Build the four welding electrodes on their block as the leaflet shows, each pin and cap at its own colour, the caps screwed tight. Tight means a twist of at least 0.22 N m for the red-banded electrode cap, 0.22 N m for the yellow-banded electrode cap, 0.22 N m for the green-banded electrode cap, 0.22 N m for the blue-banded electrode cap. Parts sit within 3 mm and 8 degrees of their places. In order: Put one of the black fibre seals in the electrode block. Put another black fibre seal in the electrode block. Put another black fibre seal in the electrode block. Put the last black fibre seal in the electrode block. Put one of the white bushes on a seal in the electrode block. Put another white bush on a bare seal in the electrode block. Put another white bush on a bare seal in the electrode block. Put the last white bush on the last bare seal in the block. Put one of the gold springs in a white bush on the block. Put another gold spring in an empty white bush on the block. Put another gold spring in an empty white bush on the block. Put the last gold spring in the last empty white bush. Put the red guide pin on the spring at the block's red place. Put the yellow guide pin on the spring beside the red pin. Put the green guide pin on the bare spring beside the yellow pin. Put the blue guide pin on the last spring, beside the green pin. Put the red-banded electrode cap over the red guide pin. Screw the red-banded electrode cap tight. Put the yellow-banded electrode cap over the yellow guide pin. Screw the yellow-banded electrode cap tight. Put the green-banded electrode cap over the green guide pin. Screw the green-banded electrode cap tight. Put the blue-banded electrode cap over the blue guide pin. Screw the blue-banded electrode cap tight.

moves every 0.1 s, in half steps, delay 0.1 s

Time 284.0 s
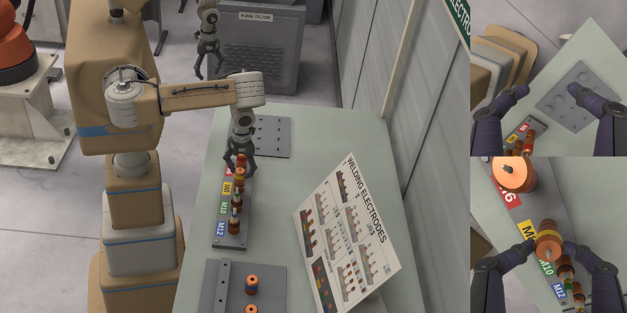C542 R516787555500600500581500442032t500476645i500524646e514680514 L486757655500600500579500562049t500533646i500467647e457664694

R499496498502610499500
R498496496502606499500i500467485
R498496496500606500500
R499498498500608500500t500522491i500468486
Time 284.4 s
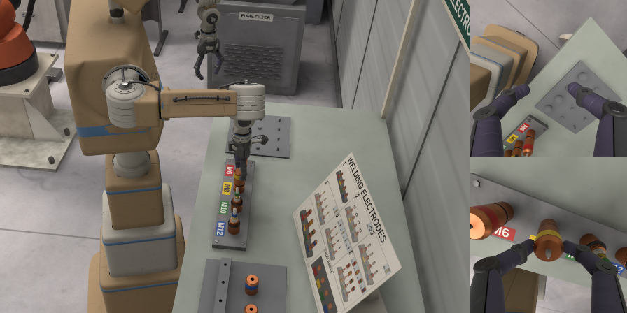C542 R516787555500600500512500401032t500476645i500524646e515686510 L486757655500600500579500562049t500533646i500467647e457664694

R497498499499610498500
R497496497500608500500
R498496496500606500500
R498498496500608500500e498516496
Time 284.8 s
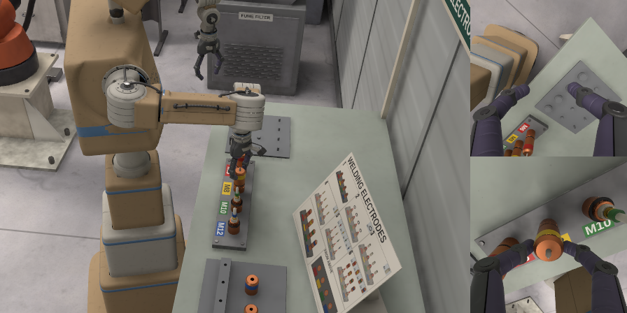C542 R516787555500600500436500423032t500476645i500524646e514691508 L486757655500600500579500562049t500533646i500467647e457664694

R497496497500606500500e499506498
R497496497500588500500e500500504
R498496496500568500500
R498496496500558500500
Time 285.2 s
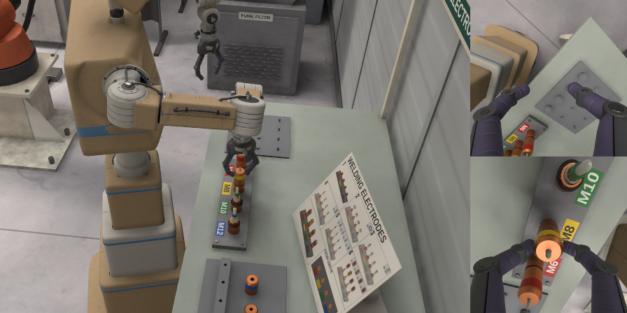C542 R516787555500600500401500486032t500476645i500524646e514693507 L486756655500600500579500562049t500533646i500467647e457664694

R497496497500556500500e500498500
R497496497500556500500e501490508
R497496497500554500500
R497496497500554500500
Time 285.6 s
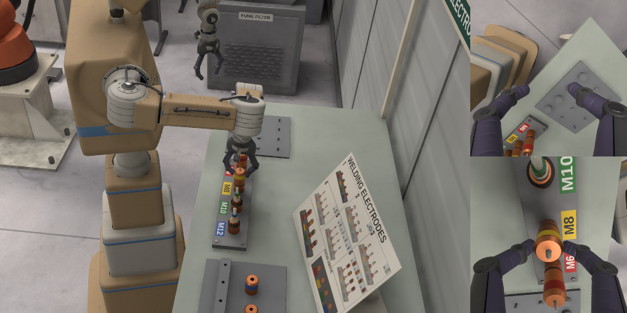C542 R516787555499600500404500529031t500476645i500524646e514693507 L486757655500600500579500562049t500533646i500467647e457664694

R497496499500556500500e499500498
R499496498502556499500t500521492i500469487e502492504
R499496498500554500500i500470487
R497496497500556500500
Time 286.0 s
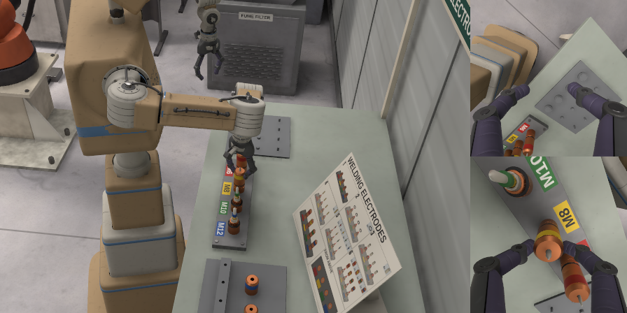C542 R516787555499600500421500561031t500476645i500523646e514693507 L486756655500600500579500562049t500533646i500467647e457664694

R497498497500556500500i500471488e499502498
R499498498500542500500
R497498497500496500500
R497498497
